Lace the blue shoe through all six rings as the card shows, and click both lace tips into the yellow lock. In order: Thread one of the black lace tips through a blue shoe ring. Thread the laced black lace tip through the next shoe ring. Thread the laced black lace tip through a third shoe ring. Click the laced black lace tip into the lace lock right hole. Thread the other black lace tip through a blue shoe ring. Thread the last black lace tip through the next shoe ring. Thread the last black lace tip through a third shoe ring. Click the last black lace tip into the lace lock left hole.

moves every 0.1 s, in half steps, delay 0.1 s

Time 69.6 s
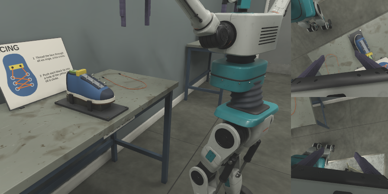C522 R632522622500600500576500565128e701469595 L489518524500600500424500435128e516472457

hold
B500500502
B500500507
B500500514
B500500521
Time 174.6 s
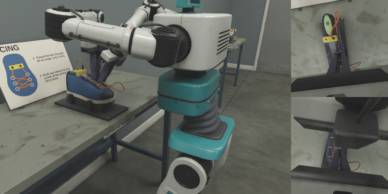C522 R450579495454584528552500586007e506501545 L443576500494600504552500585013e437511423

hold
L500502503
hold
hold
R495502504501500502510
R495502504501500502505
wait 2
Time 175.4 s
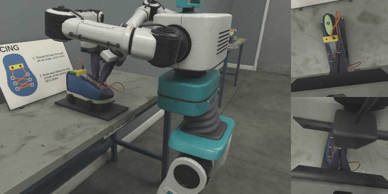C522 R450579496454584528552500586007e506501545 L442576500493600504552500585002e437511423

hold
hold
R503494500503502503500 L500502503503500503500
R512478495504502505500 L500500503508500509500
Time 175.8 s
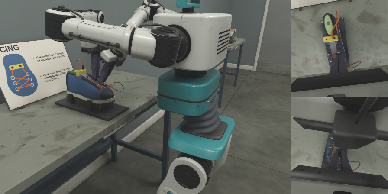C522 R449578496453584528552501585012e506501545 L442576500493600504552500585002e437511423

R518474487507500508500 L498498504513500518500
R519482489509500513500 L498496504517500525500
R516492488510500518508 L498494501516500528500
R515494490511500519500 L497492500518500530500
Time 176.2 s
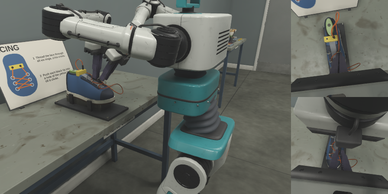C522 R453574494446578533552500585012e506498542 L442575501478597513552500585002e437510420

R513496491512500516500 L498492501519500528500e501484483
R512496492509500513500 L500492500518500527500
R509498495505500509500 L498490501514500522500
L497492503509500513500
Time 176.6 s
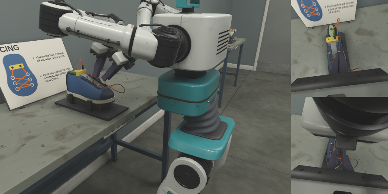C522 R456573492437568538552501585020e504496535 L442573501459588525552500585002e437507416

L493490504504500507500
R500500500 L490488506501500504500
L488484508501500504500
L487482509503500503500
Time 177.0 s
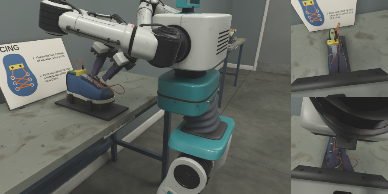C522 R456573492437568538552501585020e504496534 L440571502454584528552500585002e437506416

L485478510504500505500
L481472511504500505500
R498500501 L479466513502500506500
R497498503 L478460514502500506500
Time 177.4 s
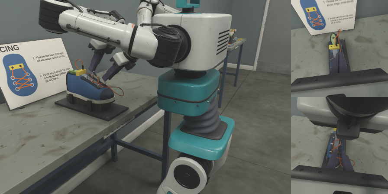C522 R456573492437568538552501585020e504496534 L437566504452582530552500585002e438504416

R493494504 L484466512504500505500
R490492504 L490480506
R490492504500500497500 L494492502500500500500
R490494504 L497498500497500497500
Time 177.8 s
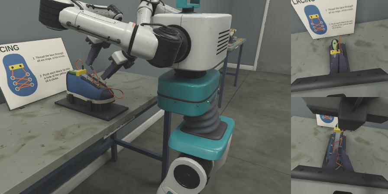C522 R455572492437568538552500585020e504495535 L434560506450581531552500585002e438502416

R485490505499500498500 L500502497494500490500
R480484507499500498500 L500504494491500484500
R472480511497500497500 L498506491486500478500
R466476513497500497500 L498508489483500475500
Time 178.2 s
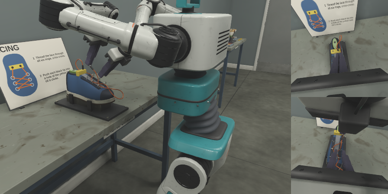C522 R451569494439570538552500585020e505494537 L434560505457586527552499585002e438502416

R466476513497500497500 L501508492482502473500
R469478511497500497500 L501506492485502476500
R478482508497500497500 L502504493489500481500
R485488505 L500504494492500488500
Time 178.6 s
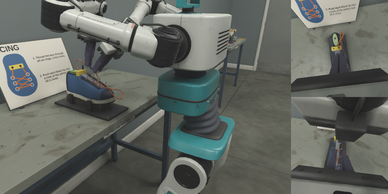C522 R444565496441572536553500585020e507493540 L434561503475595516553500585002e438504418

R491494502 L500502497496500495500
hold
hold
L500500500499500498500
hold
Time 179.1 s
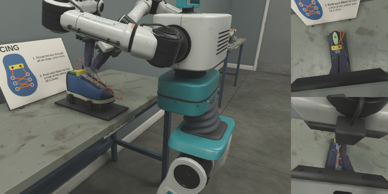C522 R443563497441572536552500585020e507493540 L434562502478597514552500585002e438504419

hold
hold
R500500500
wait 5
R495506504502500499493
R490512506
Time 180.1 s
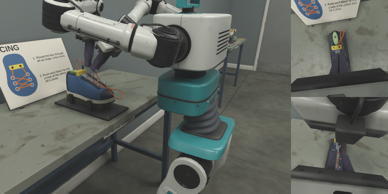C522 R442563497441572536552500585020e507493540 L434562503479597513552500585002e438504420

R490514506499500498500
R490512506
R494508505
hold
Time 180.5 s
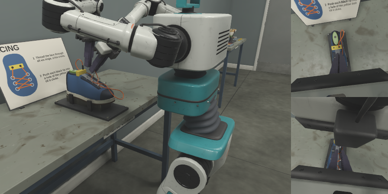C522 R440566498442573536552500585013e507495541 L434562503479597513552500585002e438504420

hold
R500500500500500500487
hold
hold
hold
